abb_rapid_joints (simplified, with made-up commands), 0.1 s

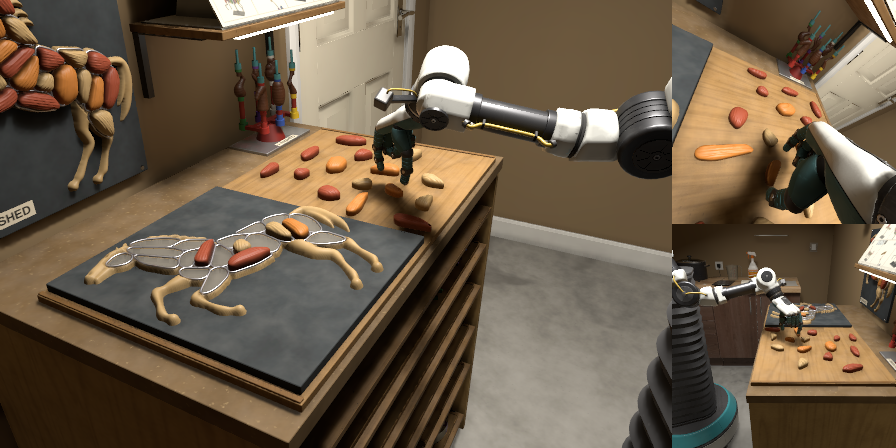R joints 18 21 82 -8 -76 49, 508 -452 63, 0 0 -100, 63 -78 1, 39, tips 15 10 124, 15 84 126, 7 43 74, -10 40 66, -22 39 59. Torso joints 443. Base. Camera 464 514 471, 14 -87 -47, -99 -15 -1
MoveAbsJ [18.3,20.5,82.3,-8.2,-75.8,49.1], v10, fine, tool0;
g_MoveTo 38.8;
Set_thumb [14.6,9.8,124.0];
Set_index [14.8,83.8,125.6];
Set_middle [6.6,43.5,74.3];
Set_ring [-9.7,40.0,66.2];
Set_little [-21.6,39.4,59.0];
Set_torso [443.0];
Set_base [0.0,0.0,0.0];

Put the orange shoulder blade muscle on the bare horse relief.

MoveAbsJ [17.2,21.6,81.8,-7.3,-74.6,50.0], v100, fine, tool0;
Set_thumb [14.8,9.6,124.0];
Set_index [14.9,83.6,124.8];
Set_middle [6.6,43.5,74.4];
Set_ring [-9.8,40.0,66.3];
Set_little [-21.5,39.4,59.1];
Set_base [0.0,-0.1,0.0];
